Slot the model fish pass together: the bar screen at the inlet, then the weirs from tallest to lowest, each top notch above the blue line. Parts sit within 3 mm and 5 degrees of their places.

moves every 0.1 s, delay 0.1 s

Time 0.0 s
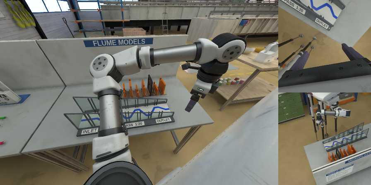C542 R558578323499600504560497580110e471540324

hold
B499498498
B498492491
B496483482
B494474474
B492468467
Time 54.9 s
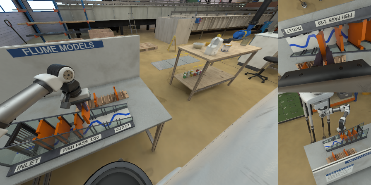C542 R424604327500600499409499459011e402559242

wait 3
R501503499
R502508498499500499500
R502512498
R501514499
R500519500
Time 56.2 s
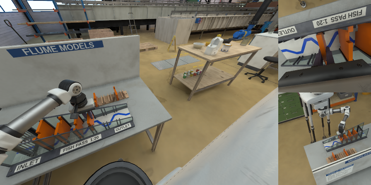C542 R425621327501600498409500459011e401568241

R500519500
R500510500
R500504500
hold
hold
R500500500
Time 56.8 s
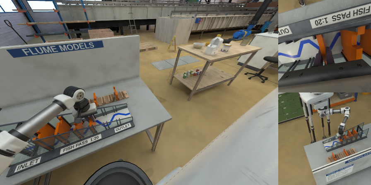C542 R424630327500600498409500459011e400573241

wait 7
R500500500500500500523
hold
hold
hold
hold
hold
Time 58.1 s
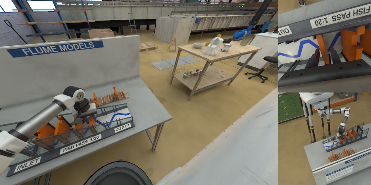C542 R425630327500600498409500459034e400573241

R500499500
R500494500
R500485500
R500473500
R502465505
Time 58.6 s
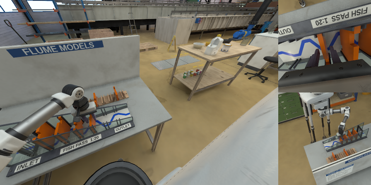C542 R425626327500600498409500459034e400571241

R507467520
R512475537
R516485548
R517492552
R517497552
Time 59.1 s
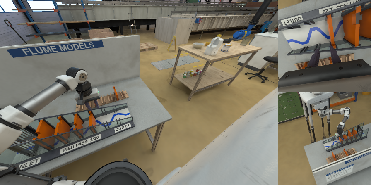C542 R430613342500600498409500459034e402563255

R517499552
R517501552501500501500
R517503552
R517504553
R517506553
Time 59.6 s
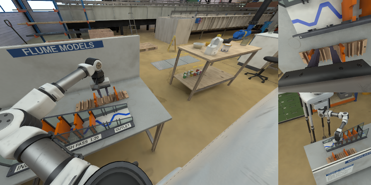C542 R437613366500600498409499459034e410563282

R517509552
R516511549
R513514543
R510515534
R506513521
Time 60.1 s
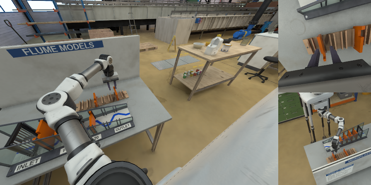C542 R446618393500600498409499459034e425565305

R502509510
R500506503
R500504501
R500502501
hold
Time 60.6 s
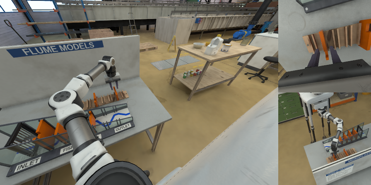C542 R447622398500600499409499459034e429568310

hold
R500501500
R500507500
R500514500500500500486
R500523500
R500529500
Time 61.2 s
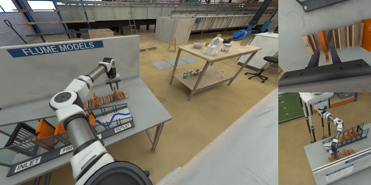C542 R447624398500600499409499459034e429569310

R500526500
R500517500501500500500
R501508499
hold
hold
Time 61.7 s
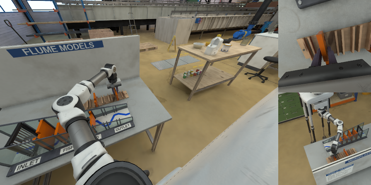C542 R447635398500600500409500459020e428574310

R499499501500500500480
hold
R500500500
hold
hold
hold
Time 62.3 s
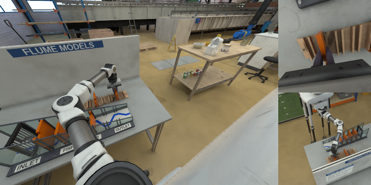C542 R447635398500600500409500459011e428574310

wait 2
R500493500
R500484500
R500471496500495500500
R499463490500488499500
R498463483500474499500
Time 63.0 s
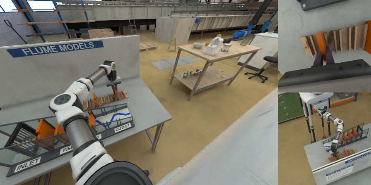C542 R447627396500600500411499455011e428571309

R498469478499463500500
R498477475499457500500
R498481474500455500500
R497484473500455499500
R497485473499455499500
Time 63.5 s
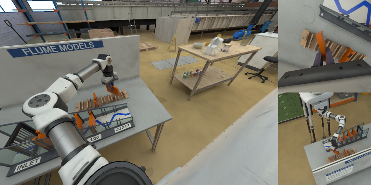C542 R446614385500600500459500409011e421562300

R497486473499455499500
R498487473499455500500
R497488472500455500500
R497490472500455500500
R497491471500454499500
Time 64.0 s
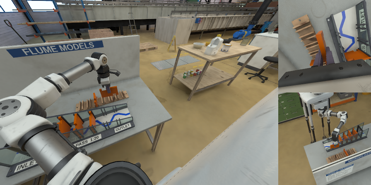C542 R445608372500600500528500404011e415555288

R497492471499455499500
R497493470499455499500
R497494470499455500500e491497474
R497495470500455500500e490501473
R497497470500455500500e492499472
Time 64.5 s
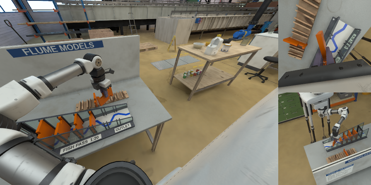C542 R444603356500600500592500460011e410548273

R496499469500455500500e492501472
R497502468499456500500e493501472
R497509468499463499500
R497516469499472500500
R498517478500484500500
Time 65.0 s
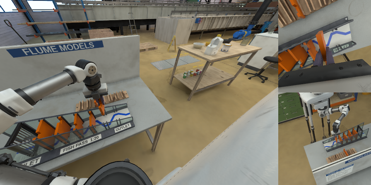C542 R442606339500600500595500531011e406548258

R499513490500493500500
R499508498
R499504499
R500501499
hold
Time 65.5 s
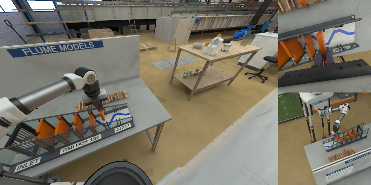C542 R441611335500600500591500541011e405549252

hold
R500500501
hold
R500500500
hold
R500504499
R500508499
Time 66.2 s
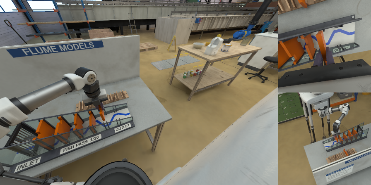C542 R442611335500600500591500541011e405549253

R500512500
R500513500
R501517500
R501521500
R500529500
